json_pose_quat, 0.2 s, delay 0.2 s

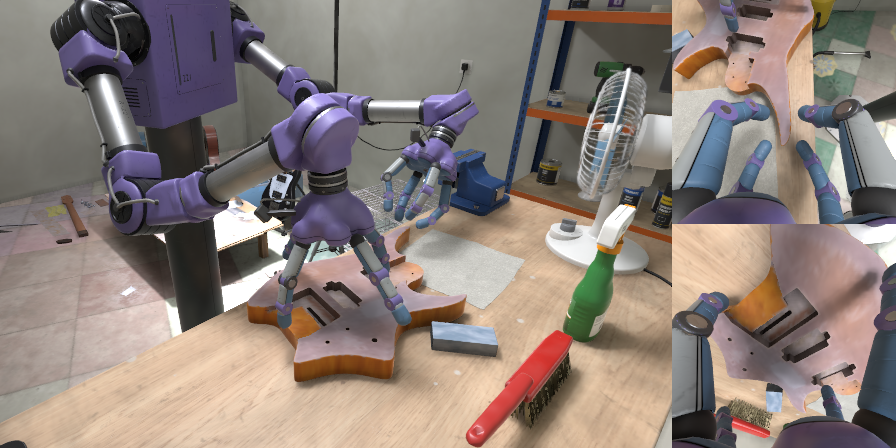R 623 -422 73, 11 -2 -99, 52 86 4, 195, tips 0 -108 179, 146 0 157, 0 108 179, -146 0 157. L 675 -94 79, -26 -59 -77, -87 -20 45, 62, tips 0 41 179, 41 0 179, 0 -41 179, -41 -1 179. Camera 808 -1003 504, -28 85 -45, 95 32 2
{"right": {"position": [0.623, -0.422, 0.073], "rotation": [0.056, 0.268, 0.962, 0.005], "gripper": 0.195, "thumb": [0.000, -0.108, 0.179], "index": [0.146, 0.000, 0.157], "middle": [0.000, 0.108, 0.179], "ring": [-0.146, 0.000, 0.157]}, "left": {"position": [0.675, -0.094, 0.079], "rotation": [0.335, 0.772, -0.537, 0.066], "gripper": 0.062, "thumb": [0.000, 0.041, 0.179], "index": [0.041, 0.000, 0.179], "middle": [0.000, -0.041, 0.179], "ring": [-0.041, -0.001, 0.179]}}

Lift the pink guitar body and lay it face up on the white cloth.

{"right": {"position": [0.623, -0.424, 0.059], "rotation": [0.025, 0.266, 0.964, 0.014], "thumb": [0.000, -0.110, 0.179], "middle": [0.000, 0.110, 0.179], "ring": [-0.146, 0.000, 0.158]}, "left": {"position": [0.675, -0.096, 0.063], "rotation": [0.324, 0.774, -0.541, 0.062], "index": [0.042, 0.001, 0.179], "middle": [0.001, -0.041, 0.179], "ring": [-0.042, 0.000, 0.179]}}
